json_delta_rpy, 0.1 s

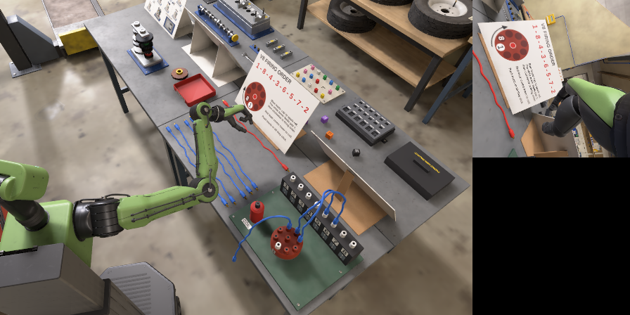R 436 -683 1065, -33 -58 -74, 67 -70 26, 17, tips 15 25 125, 15 69 126, 7 44 75, -10 40 66. Base. Camera -457 -487 2113, 58 -10 -81, -16 -99 0

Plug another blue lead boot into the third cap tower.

{"arm": {"position": {"x": -16.6, "y": -0.4, "z": -22.7}, "rotation": {"roll": 1.0, "pitch": 2.7, "yaw": -2.9}}}
